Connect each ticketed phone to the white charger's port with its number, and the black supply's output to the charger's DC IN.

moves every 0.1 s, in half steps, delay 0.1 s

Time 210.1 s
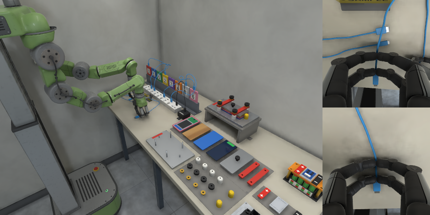C532 R458687525500600500555500417000t519493632i518507633m482508632r482492632e399626475 L444671559500600500563500422000t518507631i518494631m482492631r482507631e367609546

Rt500505495i500492494m500492496r500508496
Rr500508496
Rt500506496i500491494m500491495r500509495
Rt500506496r500510495
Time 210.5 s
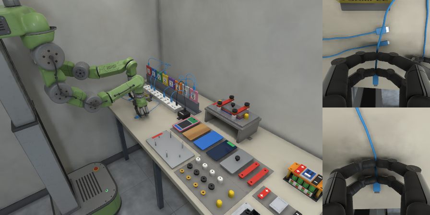C532 R458687525500600500555500417000t519492631i518506632m482508631r482493631e399626475 L444671559500600500563500422000t518507631i518494631m482492631r482507631e367609546

Rt500507495i500490493m500490494r500511494
Ri500489493m500489494
Rt500508495i500488492m500488493r500512493
Ri500487492m500487493
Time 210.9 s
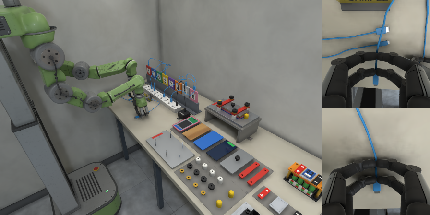C532 R458687525500600500555500417000t519493631i518506632m482508631r482493631e399626475 L444671559500600500563500422000t518507631i518494631m482492631r482507631e367609546

R498498500t500509494i500487491m500486492r500514492
R498496500i500486490m500486491r500514491 L498496500
R498486500r500515491 L495488503503500496500
R498472500 L492476509508498489500
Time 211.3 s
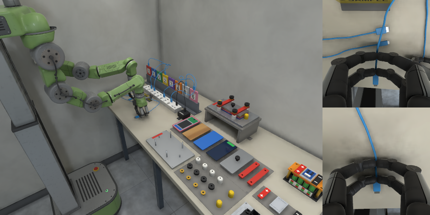C532 R458687525500600500555500417000t519493631i518506632m482508631r482493632e399626475 L444671559500600500563500422000t518507631i518494631m482492631r482507631e367609546

R498450502501500496500 L487462516516498483500
R495426503506500491500m500485491 L483444523521498476500
R494402507512500482500 L480434527526498473500
R495384513520500469500e485496491 L478430526526498471500e436506485
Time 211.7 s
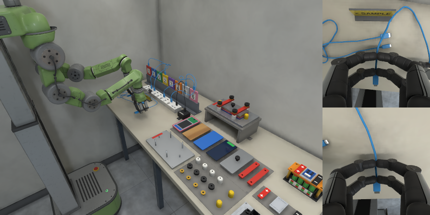C532 R458675526504600503555500416000t519493631i518506632m482508632r482493632e398625475 L442662563514598512564500423000t518507631i518494631m482492631r482507631e359612544

R496378520529500457500e452508466 L480432529529498469500e463502492
R495382525535500446500 L479434533531498467500e429514486
R493396533538500442500 L478440538537500460500
R492414541539500438500 L475446544542500453500
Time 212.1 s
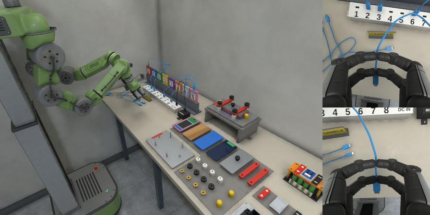C532 R458651531535591523555500417000t519493631i518506632m482507632r482493632e389626468 L439648570535588531565501424000t518507631i518494631m482492631r482507631e345614541

R488432549541500439500 L474448550547500448500
R487448555543500437500 L473454554550498445500
R489454557543500437500 L472456556552498443500
R489456557544500435500 L474458558553498441500
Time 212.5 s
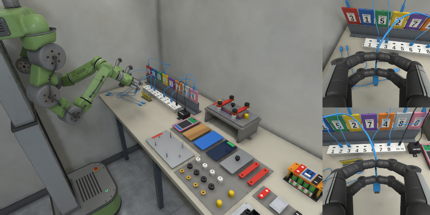C532 R458637541568559544554500416000t519493631i518506632m482507632r482493632e378632458 L435637581562556555566501425000t518507631i518494631m482492631r482507631e325622538

R489456557543498437500 L474458556553500441500
R487458556541498439500 L477460553550500445500
R488466551535496448500 L482470541544502454500
R488476538526496462500 L488480530533502466500
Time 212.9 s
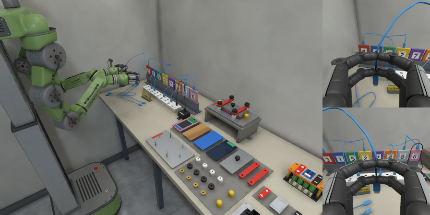C532 R456627553584512553554500416000t519493631i518506632m482507632r482493632e374637450 L430626593574507567567501426000t518507631i518494631m482492631r482507631e309629536

R493488523515498476500 L494490519520500480500
hold
L498498500503500496500
hold
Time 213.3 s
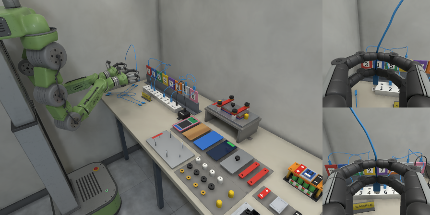C532 R455624557584495555555500416000t519493631i518506632m482507632r482493632e375639452 L429624596574489566567502425000t518507631i518494631m482492631r482507631e308634534

hold
hold
hold
hold
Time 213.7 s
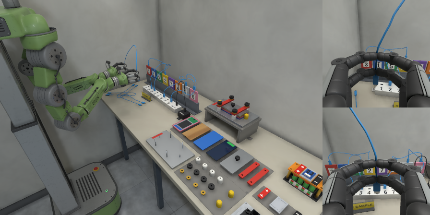C532 R455624557583495555555500416000t519493631i518506632m482507632r482493632e375639452 L429624596574489566567502425000t518507631i518494631m482492631r482507631e308634534

L500500498
hold
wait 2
B504499500
B514495500
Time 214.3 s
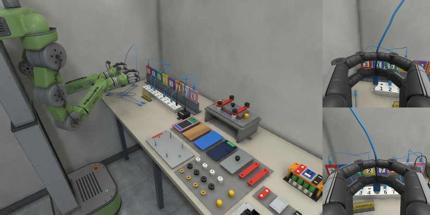C532 R455624557583495555555500416000t519493631i518506632m482507632r482493632e375639452 L429624596574489566567502425000t518507631i518494631m482492631r482507631e308634534

B526491500
R508504502 B530489500
B524491500
hold
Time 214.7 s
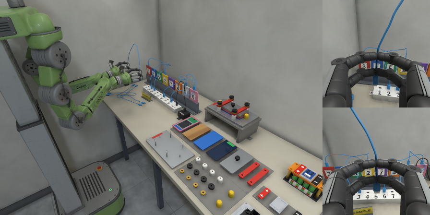C532 R463623559583495555555500416000t519493631i518506632m482507632r482493632e383639454 L436624598574489566566502425000t518507631i518494631m482492631r482507631e317634537

hold
hold
hold
hold
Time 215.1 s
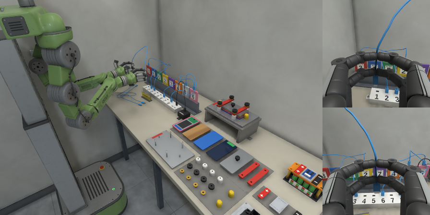C532 R467624559583495555555500416000t519493631i518506632m482507632r482493632e386639454 L441624598574489566567502425000t518507631i518494631m482492631r482507631e319634537

hold
hold
hold
hold
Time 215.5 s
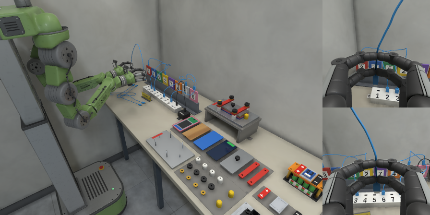C532 R467624560583495555555500416000t519493631i518506632m482507632r482493632e386639455 L441624599574489566567502425000t518507631i518494631m482492631r482507631e319634537

hold
hold
R500500500
R509500504 L509500506
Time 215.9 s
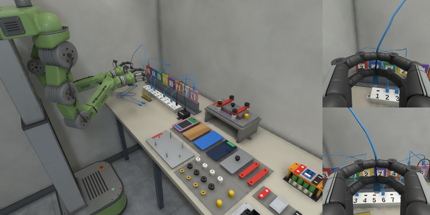C532 R466624560583495555555500416000t519493631i518506632m482507632r482493632e386639454 L440624599574489566567502425000t518507631i518494631m482492631r482507631e319634537

R522500513 L524500515500498498500
R540500526 L544498527
R559506540 L569500542503498496500
R569522551 L592500551
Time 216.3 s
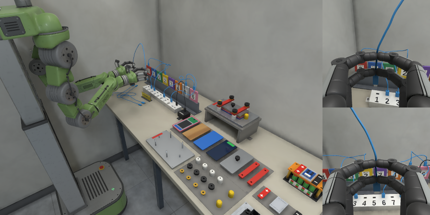C532 R471624562583495555555500416000t519493631i518506632m482507632r482493632e388639459 L445624601574488567567501426000t518507631i518494631m482492631r482507631e325635539

R569548555 L608502550503502496500
R557574550 L618502544500506498500
R544594546 L624502535500512498500
R529600537500498500500 L615504525500514500500
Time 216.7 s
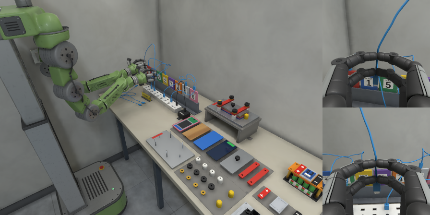C532 R485633573584495555555500416000t519493631i518506632m482507632r482493632e395639471 L466624612574485566567501425000t518507631i518494631m482492631r482507631e347636546

R519592528 L596510519500514502500
R513578519 L569514514500512502500
R508562510 L537516508498510502500
R504546503 L514514501497506504500
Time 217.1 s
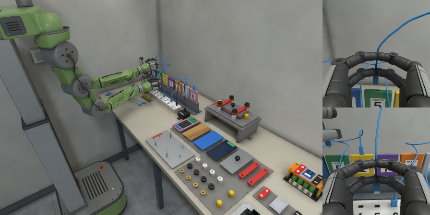C532 R490652580583495555555500417000t519493631i518506632m482507632r482493632e400638480 L487626617579484559560501420000t518507631i518494631m482492631r482507631e364632553

R500530500 L502506498
R498516498
hold
hold
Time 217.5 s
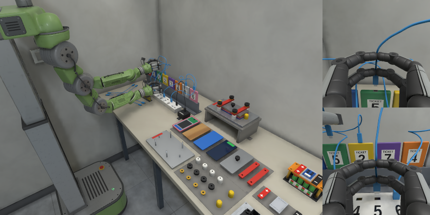C532 R491659580583495555555500417000t519493631i518506632m482507632r482493632e402637483 L489628617581486557558501418000t518507631i518494631m482492631r482507631e366632553

hold
hold
hold
R498498498 L498494498
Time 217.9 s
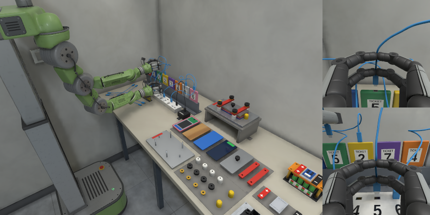C532 R491659580583495555555500417000t519493631i518506632m482507632r482493632e402637483 L489628617581486557558501418000t518507631i518494631m482492631r482507631e366632553

hold
hold
hold
L498498498
R498500498 L498500498
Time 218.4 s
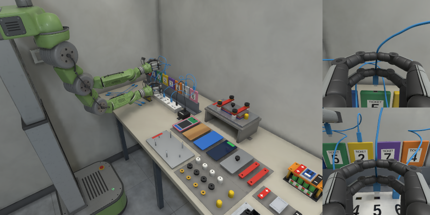C532 R491659580583495555555500417000t519493631i518506632m482507632r482493632e402637483 L489628617581486557558501418000t518507631i518494631m482492631r482507631e366631553

R498504498 L498504498
R498508498 L498510498
R498510498 L500512498
R498512498 L500514500
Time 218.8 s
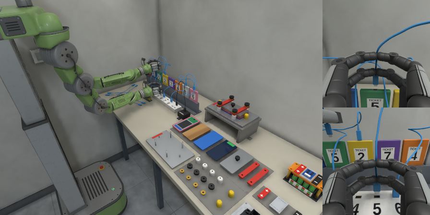C532 R491661580583495555555500417000t519493631i518506632m482507632r482493632e402637483 L489629617581486557558501418000t518507631i518494631m482492631r482507631e366632553

R498512500 L498512500
R498510500 L498510500
R498506500 L498506498
R498504498 L498506498
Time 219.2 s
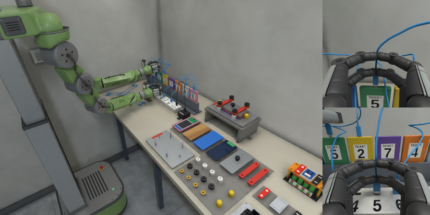C532 R491663580583495555555500417000t519493631i518506632m482507632r482493632e402636484 L489632617581486557558501418000t518507631i518494631m482492631r482507631e367632554

hold
hold
hold
R496506497 L496512497
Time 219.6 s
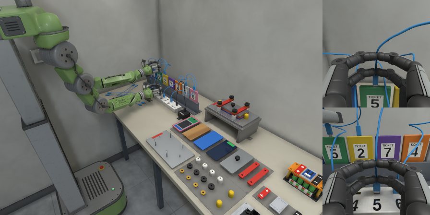C532 R491663580583495555555500417000t519493631i518506632m482507632r482493632e403636484 L489632617581486557558501418000t518507631i518494631m482492631r482507631e367632554

R495512497 L495520497500500498500
R495520495 L493528496
R497528495 L495534497
R496532497 L496534497
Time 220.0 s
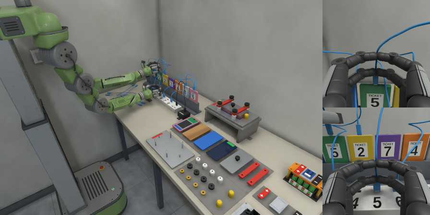C532 R490665580583494555555500417000t519493631i518506632m482507632r482493632e403636485 L489633616581484557558500418000t518507631i518494631m482492631r482507632e367632554

R496534497
R498526498r500515490
L500520500
R497522495 L500508500
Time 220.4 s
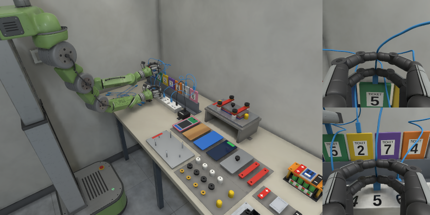C532 R490666580583493555555501417000t519493631i518506632m482508632r482493632e404635487 L489634616580483557558500418000t518507631i518495631m482492632r482507632e367632554

R497518495 L502498500
R498508498 L502496500
R498498498
R498496498
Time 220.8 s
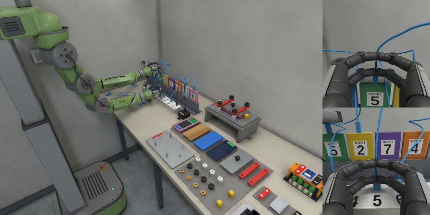C532 R490666580583494555555500417000t519493631i518506632m482508632r482493632e403636486 L489634617581485557558501418000t518507631i518495631m482492632r482507632e367632554

hold
hold
hold
hold
R496496497
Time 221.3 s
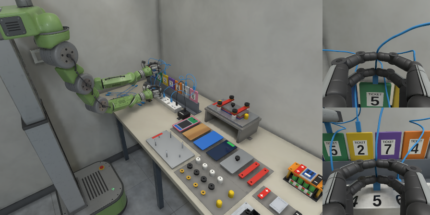C532 R490666580583495555555500417000t519493631i518506632m482508632r482493632e403636485 L489634617581485557558501418000t518507631i518495631m482492632r482507632e367633554

hold
hold
hold
Rt500505496i500491493m500490493r500509493 Lt500496496i500508494m500510493r500491493
Rt500498498i500501497m500500496r500500496 Lt500503499i500498498m500500497r500501497
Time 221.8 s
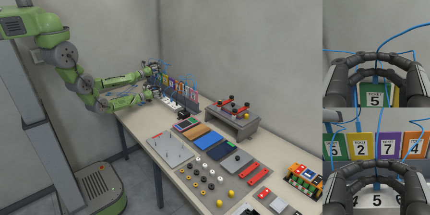C532 R490666580583495555555500417000t519493631i518506632m482508632r482493632e403636484 L489634617581485557558501418000t518507631i518495631m482492632r482507632e366633554

Rt500493499i500508498m500507498r500493498 Lt500508500i500491500m500494499r500508499
Rt500492500i500509500m500508499r500492499 Lt500508501i500490500m500492500r500509500
Rt500493501i500509501r500492501 Lm500492501r500508501
R498500498t500497501i500504501r500496501 Lm500497500r500503500
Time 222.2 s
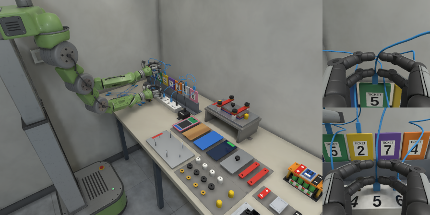C532 R490665580583495555555500417009t519487630i518512630m482512630r482488630e403636484 L489633617581485557558501418009t518513630i518488630m482488630r482512630e366633554

Rm500501500r500499500
Rt500501500
R498500498 L498500498
R496500497 L496500497
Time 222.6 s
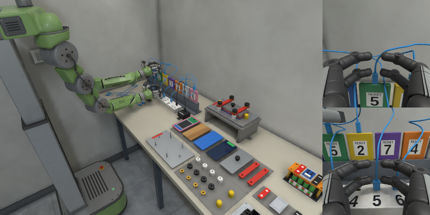C532 R490666580583495555555500417016t519484631i518516631m482515630r482485631e403636484 L489634617581485557558501418015t518516631i518485630m482484630r482515630e367632554

R493500494 L493500494
R489498492 L486500489
R489498492 L469500480500498502500
L455500471497498505500
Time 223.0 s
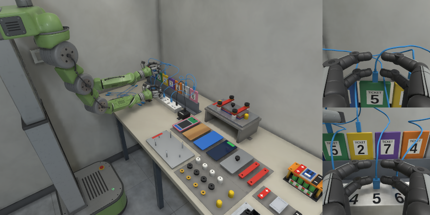C532 R489666579583495555555500417015t519485631i518516631m482515630r482485631e402637483 L488634616581485557558501418015t518516631i518485630m482484630r482515630e365633553

L444504466492496511500
L437506467485496515500
R496498497 L433508466478494518500
R478492485498502502500 L427510465464492517500
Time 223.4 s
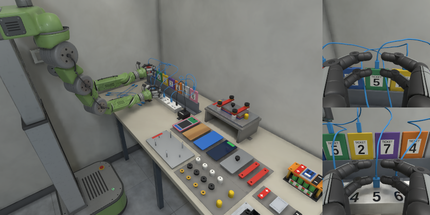C532 R489666579583495555555500417015t519485631i518516631m482515630r482485631e401637483 L477636610580495560560500420015t518516631i518485630m482484630r482515630e354635548

R458486473497502505500 L424512464447490512500
R444468464491502513500 L429512465433488497500
R438448463488500518500 L441510470428484481500
R435436467490500529500 L448510475424478474500
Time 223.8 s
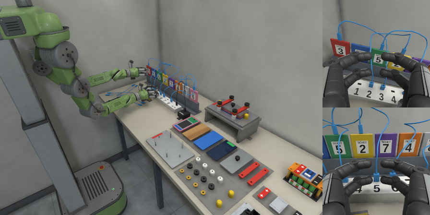C532 R482663574584500554554500416015t519485631i518516631m482515630r482485631e396639474 L462639603576521561565478427015t518516631i518485630m482484630r482515630e341628543

R438436471494502540500 L449510478422472472500
R447448479506506550500 L447512479422468472500
R460470488525514560500 L445512479422464470500
R471490494540524567500 L442512476422458470500
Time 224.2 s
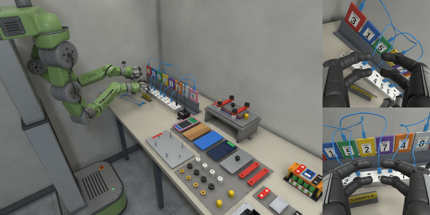C532 R469651568582523553552512415015t519485631i518516631m482515630r482485631e390639463 L452642598571540558566434464015t518516631i518485630m482484630r482515630e333627541

R478500498549532569500 L442510476422454472500
R482506496553538570500 L442510476424450474500
R484506497554542568500 L444510476425446477500
R484508497552546568500 L442512474427442477500
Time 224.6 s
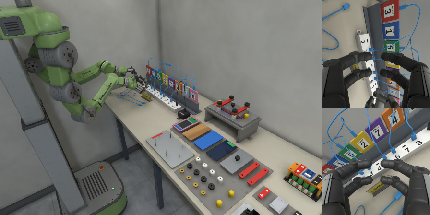C532 R464651567575544548518557420015t519485631i518516631m482515630r482485631e390638466 L440645593564557552552419526015t518516631i518485630m482484630r482515630e328626539

R482508498550550567500 L442512476429438480500
R482508498546554564500 L442512476432436482500
R484506499545558562500e513498535 L443510478436432485500
R484508497541562561500e517498538 L444512476437428487500
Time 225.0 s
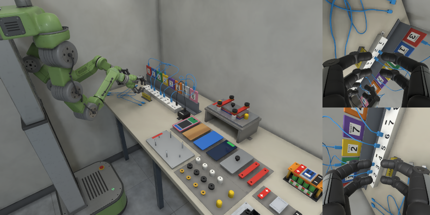C532 R460654567566561543462577449015t519485631i518516631m482515630r482485631e393637471 L428648588553573543518441578015t518516631i518485630m482484630r482515630e324625538

R484508497539566561500 L444514476441426488500
R484506499535568558500 L443512478445424491500
R484508499534572556500 L441514478446420493500
R484508499530574553500 L442514476450418496500e497488495
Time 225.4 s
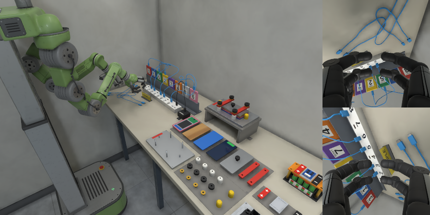C532 R457656567554576535419559498015t519485631i518516631m482515630r482485631e396636478 L416651583541585533468479593015t518516631i518485630m482484630r482515630e323625537

R484508497528576553500 L441514478453416501500
R484508497525580550500 L443514478456414503500
R484510497521582547500 L443514478458414504500
R484508499518584544500 L444514476464412507500
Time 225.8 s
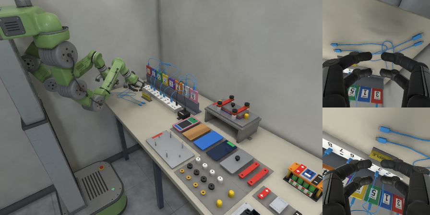C532 R453658566540588526418522553015t519485631i518516631m482515630r482485631e399633485 L404654578526594521421508561015t518516631i518485630m482484630r482515630e322623536

R484510499514584544500 L442516476467410512500
R484508499508586540500 L443516478471412514500
R484508497505590538500 L445514481474414515500e495484493
R484512499503590533500e522488531 L455512483481428514500e495480493
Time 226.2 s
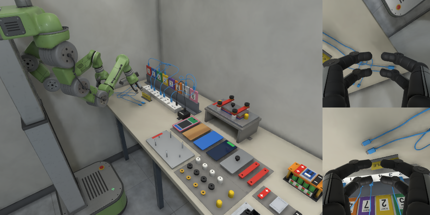C532 R450661566525596515461495592015t519485631i518516631m482515630r482485631e404630492 L392657573510599509401510501015t518516631i518485630m482484630r482515630e321622535

R484522499502592531500 L466508485487448512500
R482538496498590528500 L479506492493470507500
R482550496495588524500 L493500496497488504500
R484556497494574517500
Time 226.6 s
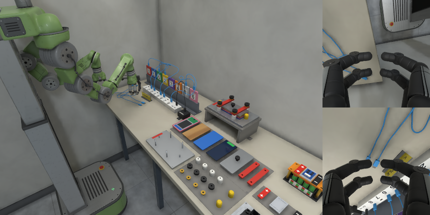C532 R446665566509599505526493596015t519485631i518516631m482515630r482485631e407628498 L384659570501600500408501462015t518516631i518485630m482484630r482515630e320619534

R488546498498556512500
R492526498499532506500
R495510497500514502500
hold
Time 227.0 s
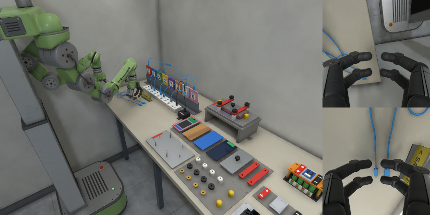C532 R444675565500600500563500578015t519485631i518516631m482515630r482485631e408628499 L384659570500600500408500461015t518516631i518485630m482484630r482515630e320619534

R498500498
hold
hold
hold
hold
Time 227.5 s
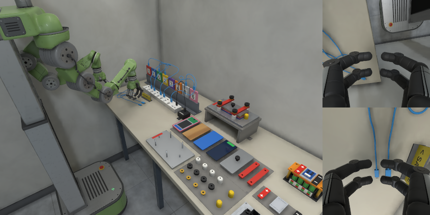C532 R443675565500600500564500577015t519485631i518516631m482515630r482485631e408628498 L384660570500600500408500461015t518516631i518485630m482484630r482515630e320619534

R500500498 L498500498
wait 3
R500508498
R500518498502498500500
R499532496
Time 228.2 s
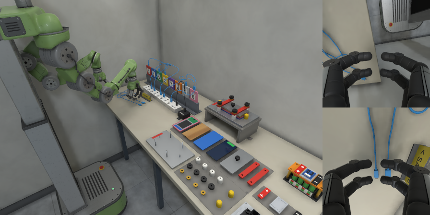C532 R444677566500600500564500577015t519485631i518516631m482515630r482485631e408628498 L384660570500600500408500461015t518516631i518485630m482484630r482515630e320619534

R499540496500498500500
R498540498500498500500
R498534498
R500522498
